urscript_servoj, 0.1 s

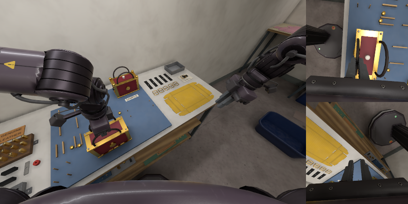R joints 141 71 -131 109 -79 32 43, 436 -303 214, 3 34 -94, -100 9 0, 17. L joints 143 42 -122 139 -76 34 119, 307 191 198, -8 15 -99, 85 53 1, 7. Torso joints 741. Base. Head 0 50. Camera 132 -3 587, 64 0 -77, 0 -100 0
servoj([2.4632, 1.2361, -2.2822, 1.9088, -1.3799, 0.5596, 0.7540]) # right
rq_move(216) # right
servoj([2.4950, 0.7369, -2.1292, 2.4286, -1.3201, 0.5869, 2.0835]) # left
rq_move(239) # left
set_torso([0.741])
set_base([0.000, 0.000, 0.0000])
set_head([0.0013, 0.8716])

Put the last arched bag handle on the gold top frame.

servoj([2.4632, 1.2338, -2.2809, 1.9100, -1.3792, 0.5601, 0.7571]) # right
servoj([2.4934, 0.7472, -2.1397, 2.4330, -1.3232, 0.5753, 2.0636]) # left
rq_move(255) # left
set_base([0.000, 0.000, 0.0006])
